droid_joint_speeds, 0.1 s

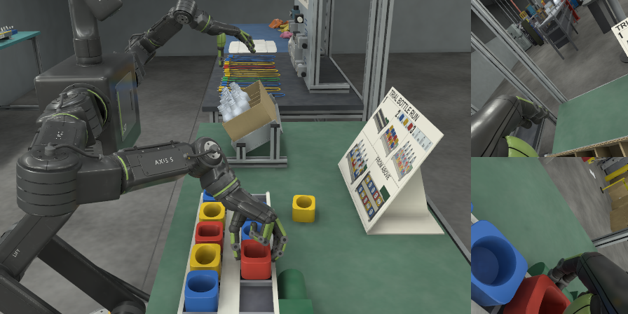R joints 102 81 -112 128 46 -69 51, 424 -373 101, -1 -29 -96, 100 1 -1, 53, tips 14 12 124, 24 80 125, 7 80 125, -10 42 56, -22 42 51. L joints 108 95 -67 133 71 -88 52, 373 413 337, 30 11 -95, -89 -32 -31, 96, tips 15 12 123, 21 -106 124, 4 -106 125, -13 -107 122, -28 -104 102. Torso joints 354. Base. Camera 412 -1179 654, -3 92 -39, 100 2 -2

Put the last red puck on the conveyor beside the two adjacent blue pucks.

[-0.06, 0.00, -0.03, -0.03, -0.07, 0.06, 0.03, 0.60, 0.000, 0.000, 0.000, 0.000, 0.000, 0.000, 0.000, 0.000, 0.000, 0.000, 0.000, 0.000, 0.000, 0.000, 0.000, 0.00, 0.00, 0.00, 0.00, 0.00, 0.00, 0.00, 0.00, 0.000, 0.000, 0.000, 0.000, 0.000, 0.000, 0.000, 0.000, 0.000, 0.000, 0.000, 0.000, 0.000, 0.000, 0.000, 0.000, 0.000, 0.000, 0.00]
